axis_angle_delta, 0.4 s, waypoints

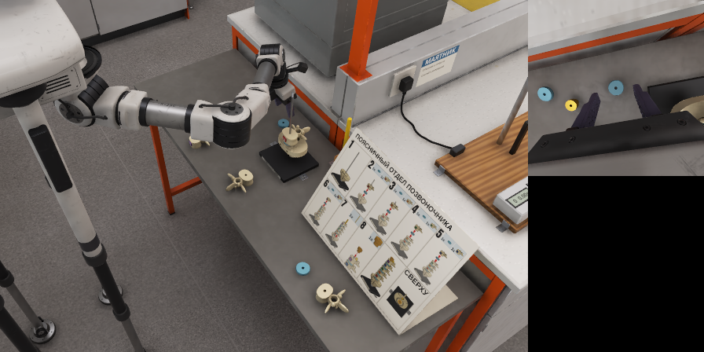R 821 -17 77, 24 0 -97, 1 -100 0, 60. Base. Camera 80 -1032 1171, 36 55 -75, 84 -54 1

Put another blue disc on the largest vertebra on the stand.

position: 0.0 0.1 -1.7; rotation: 0.23 0.97 -0.02 1.9; gripper: 5.4
base: 0.0 0.0 0.0
